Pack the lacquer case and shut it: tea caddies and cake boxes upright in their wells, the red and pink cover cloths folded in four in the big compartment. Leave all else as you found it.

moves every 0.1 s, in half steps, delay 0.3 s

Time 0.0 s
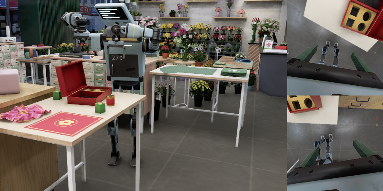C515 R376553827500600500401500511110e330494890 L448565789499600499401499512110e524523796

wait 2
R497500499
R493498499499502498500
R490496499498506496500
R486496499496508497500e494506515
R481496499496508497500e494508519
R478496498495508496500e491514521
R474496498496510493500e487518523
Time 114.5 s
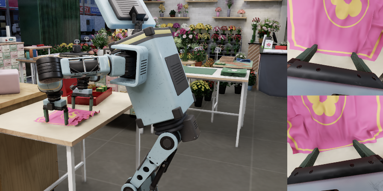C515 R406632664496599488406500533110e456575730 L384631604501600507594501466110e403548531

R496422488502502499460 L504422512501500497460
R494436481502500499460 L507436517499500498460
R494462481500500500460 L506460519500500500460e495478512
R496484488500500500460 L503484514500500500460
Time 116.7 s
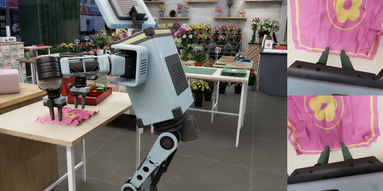C515 R403631662497599488405501531036e454575726 L384629606502600507595501468036e403548532

hold
R500502500
R500504500 L500504500
R500504500 L500506500
R500504500 L500506500
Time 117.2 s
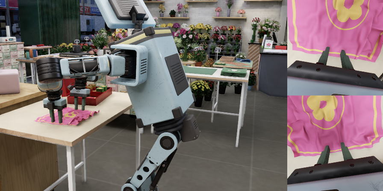C515 R403632662497599488405501531036e454575726 L384630606502600507595501468036e403549533

R500506500 L500506500
hold
hold
hold
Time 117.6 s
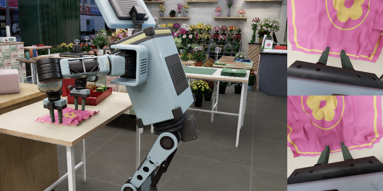C515 R403632662496599488405500531036e455575726 L384631606501600507595501468036e403549533

R500506500500500500490 L500506500499500498490
R500506500500500500490 L500506500499500498490
R500506500500500500490 L502506499500500500490
R500506500500500500490 L502506499500500500490
R500506500500500500490 L502506499499500498490
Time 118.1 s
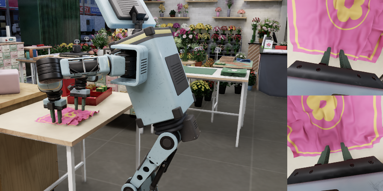C515 R403632662496599488405500531026e455575726 L384631606501600507595501468026e402549533

R498506501500500500492 L500506500499500498492
R498506501500500500492 L500506500502500499492
L499506498502500499495
R500506500500500500495
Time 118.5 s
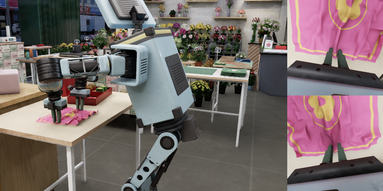C515 R403632662496599488405500531008e455575726 L384631606501600507595501468007e402549533

hold
hold
hold
R500504500 L499504498
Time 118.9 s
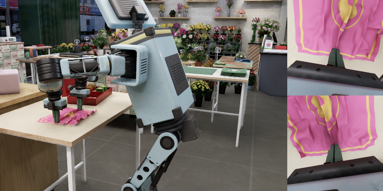C515 R403632662496599488405500531002e455575726 L384631606502600507595501468002e403549533

R500500500 L499500498
R500496500 L500494500
R500490500 L500490500
R500490500 L500490500
R500494500
L500498500
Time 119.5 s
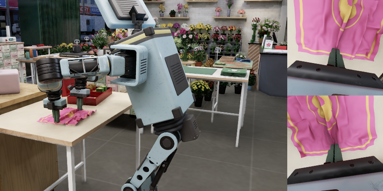C515 R403631662496599488405500531002e454575726 L384629606502600507595501468002e403549532

L500500500
hold
hold
R500486500502500499500 L500486500
R500464500 L500466500497500499500
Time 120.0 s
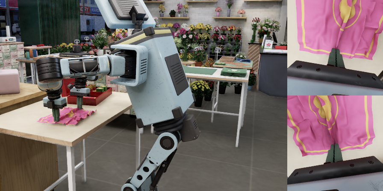C515 R403631662496599488405500531002e454574726 L384629606502600507595501468002e403548532

R500434500 L500436500
R504414498 L503414501
R519410490500502496500 L519408494498500496500e511464483
R543422479498502492500e490464503 L537418485498502492500e515466478
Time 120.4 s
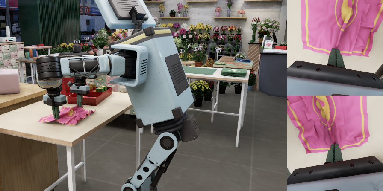C515 R402623662496599489405500531002e453571727 L384621606502600506595500468002e403545531

R567440468497504490500 L560438472496504488500e522476470
R583456460496504488500 L576456464496504488500
R594470456494504485500 L586470461494504485500
R591470458495504487500 L582470463494504485500
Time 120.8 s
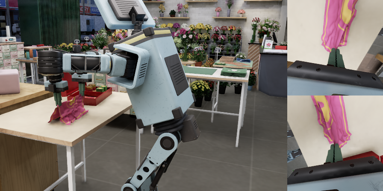C515 R411605657500599487406504533002e451563728 L392603602506600505594496467002e407538526

R575478466496504488500 L567476468496504488500
R553488476497504490500 L547486477497504490500
R518506490497502490500 L514506492498502492500
R482522505 L481522506496502493500
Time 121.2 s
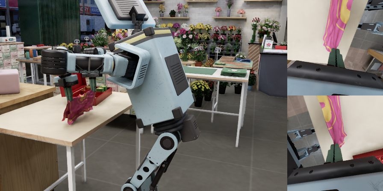C515 R430599648509598484408514536002e451564726 L409597594515599501592486464002e413538518

R450528518497500495500 L449528519497500495500e472500533
R431524528 L431526528e468496542
R423520530499502498500 L423522530500500500500e467498545
R421518531 L421518531500500500500e468498547
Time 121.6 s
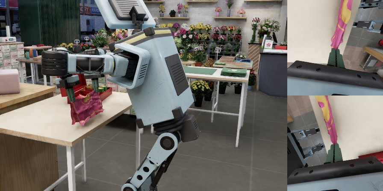C515 R428602649514597482409520536002e451567726 L406600595521598499591480464002e411539521

R423522530499500498500 L423524530499500498500
R425526529 L423528530
R427536528499500498500 L427536528500500500500
R430542526 L430542526500500500500
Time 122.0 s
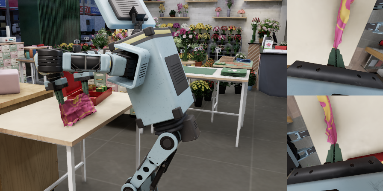C515 R411606656516597481409522537002e450566724 L389604602522597498591478464002e404539532

R437548523499500498500 L436550525499500498500
R441556521499500498500 L442556522499500498500e476524561
R447562520499500498500 L447562520499500498500e481526558
R452562517499500498500 L453562518499500498500
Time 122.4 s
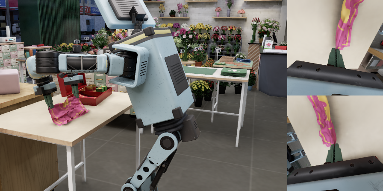C515 R395615662517596480410524536002e448567718 L374614608524597498590477464002e398544544

R465552512499500498500 L466552514499500498500
R479538507499500498514 L480538509499500498514
R490518503 L491518505
hold
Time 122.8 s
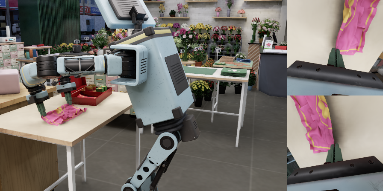C515 R385628666519596479410526536002e445569707 L363626612526596497590474464002e394551556

hold
R500498500 L499498498
R494486501 L494486501
R488470504 L487470505
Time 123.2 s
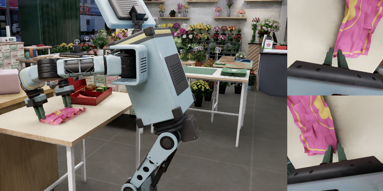C515 R384631667520596479410526536016e445570704 L362629612527596496590474464016e394552558

R491458500500504500500 L484458509501504502500
R498456496501510502500 L483456511501510502500
R513466486503520505500e506492545 L488466516502518504500
R529480478504528507500 L493480517503526505500e497484515
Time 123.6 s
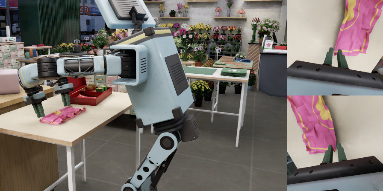C515 R382625667519596479411526537016e444567704 L360623613526596496589474463016e394550559

R537484471504532507500 L496484518506532506500e498484513
R538482466502534508500 L497482520506534506500
R537484464502536508500 L501484522506536506500
R533484464504536507520 L502482524506536506520
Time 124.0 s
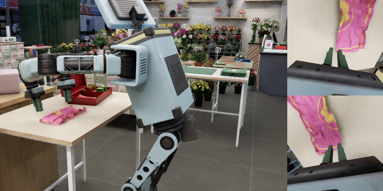C515 R387619662510597479418521554016e447566714 L358617617522597494582479446016e393547562

R531482465506536506500 L503482523507534505500
R528484464506536506500 L505486522507534505500
R521488464506534506500 L508490523507534505500
R517494464505534504500 L509494525506536503500e499492507
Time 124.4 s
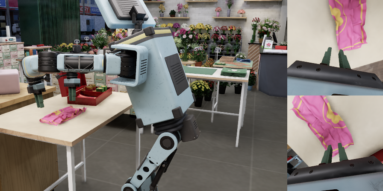C515 R396615653498598481438513577036e449568719 L359613623515599494563486423036e393545564

R511500465505536504500 L512500526505536502500e498494513
R507504467504536503500 L512504527504534500500
R503504469504536503500 L514504526504536500500
R501506468504536503500 L515506524504536500500
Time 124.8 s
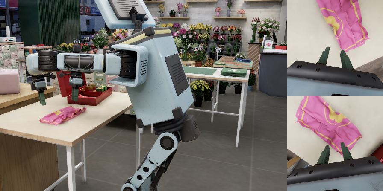C515 R399614646491599486457509590036e447568716 L361612627511599495543490410036e393544565

R497508470504536503500e491496466 L517506523504536500500
R495506473504536503500 L520506521504534500500
R494506476503536501500 L522506520504534500500
R494508476503536501500 L523508517504536500500
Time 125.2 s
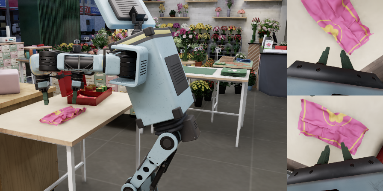C515 R399615639486599492483506598036e445569709 L364613633510599495516493402036e393545568

R490506478504536503500 L524506514504536500500
R490504481505536502500 L525506512504534498500e501498502
R491506484504534500500 L526506511504534498500e500496500
R491506487503532501500 L525506509504534498500e500500500
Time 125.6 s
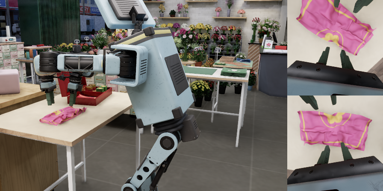C515 R397616633484599500514502599036e444569701 L370615637508600496486497401036e392546569

R493504490503524501500 L518506504504524498500
R494500494503516501500 L511500503502514499500
R498504496500508500500 L507502501500508500500
hold
